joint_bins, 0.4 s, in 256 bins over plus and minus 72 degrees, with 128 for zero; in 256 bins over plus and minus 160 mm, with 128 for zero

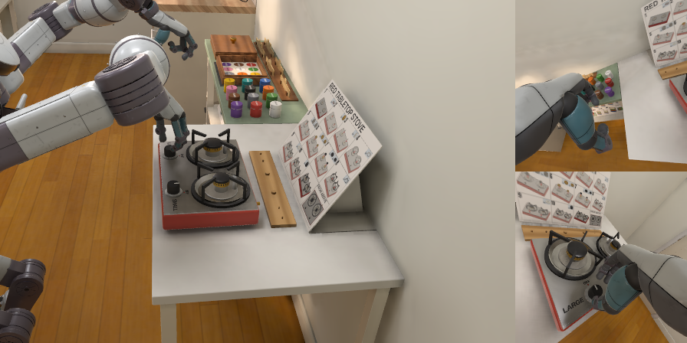R joints 153 9 -101 110 -87 107 -32, 614 106 115, 0 1 -100, 61 -79 0, 41, tips 22 28 153, 34 88 154, 9 89 154. L joints 150 77 -83 121 76 -95 59, 643 416 242, 1 0 -100, -94 -34 -1, 30, tips 24 -23 134, 24 -93 136, 9 -54 92. Torso joints 268. Base. Camera 576 -1195 843, 19 82 -53, 98 -18 8

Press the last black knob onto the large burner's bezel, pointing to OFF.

134 142 130 136 127 128 115 156 128 117 128 128 140 128 128 139 128 128 128 128 128 128 128 128 65 128 128 128 128 128 128 128 128 128 128 128 128 128
